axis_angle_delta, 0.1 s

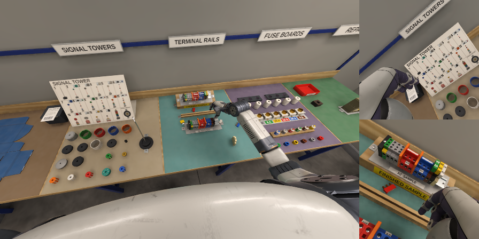R 577 -298 82, 8 20 -98, 100 1 9, 40, tips 16 9 124, 15 84 125, 7 43 74, -10 40 66, -21 39 60. L 378 506 522, 0 0 -100, -100 0 0, 96, tips 15 12 123, 21 -106 124, 4 -106 125, -13 -107 122, -28 -104 102. Base. Head -9 54. Camera 121 -11 702, 58 -9 -81, -15 -99 0

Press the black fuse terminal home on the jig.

right position: 0.0 0.0 -1.2; rotation: -0.89 0.46 -0.04 0.2; gripper: 4.0; thumb: -0.1 0.0 0.0; middle: 0.0 0.0 0.0; ring: 0.0 0.0 0.0; little: 0.0 0.0 0.0
left position: 0.0 0.0 0.0
base: 0.0 0.0 0.0
head: 0.1 0.0
